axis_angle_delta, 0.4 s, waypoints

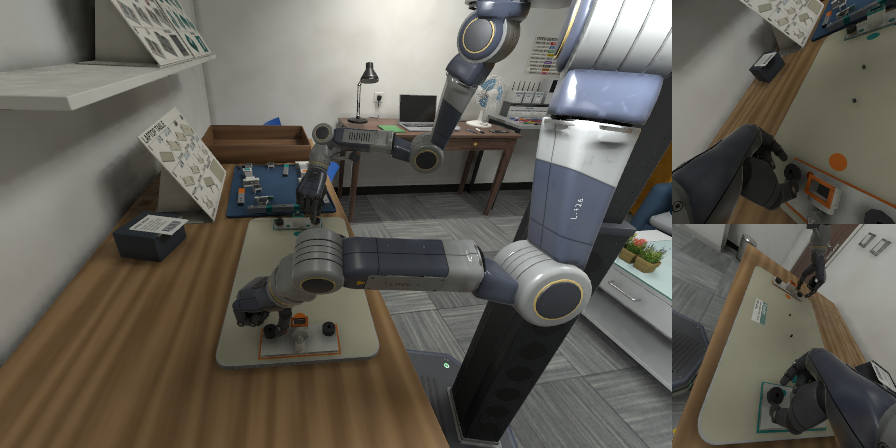R 451 -204 846, 1 -1 -100, 18 98 -1, 18, tips 15 24 124, 15 70 126, 7 43 74, -10 40 66, -21 39 59. L 473 219 848, 0 -2 -100, -90 43 -1, 18, tips 16 -24 124, 15 -70 126, 6 -43 73, -9 -40 66, -21 -39 59. Base. Camera 339 600 1298, 5 -86 -51, -99 -9 5

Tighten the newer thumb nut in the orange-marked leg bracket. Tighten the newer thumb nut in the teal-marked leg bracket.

right position: -0.1 -0.1 -0.4; rotation: 0.00 0.01 1.00 39.1; gripper: 1.8; thumb: 0.0 0.0 0.0; index: 0.0 -0.1 -0.1; middle: 0.0 0.0 -0.1; ring: 0.0 0.0 0.0; little: 0.0 0.0 0.0
left position: 0.0 -0.1 -0.5; rotation: 0.02 0.01 1.00 38.7; gripper: 1.8; thumb: 0.0 0.0 0.0; index: 0.0 0.1 0.0; middle: 0.0 0.0 0.0; ring: 0.0 0.0 0.0; little: 0.0 0.0 0.0
base: 0.0 0.0 0.0
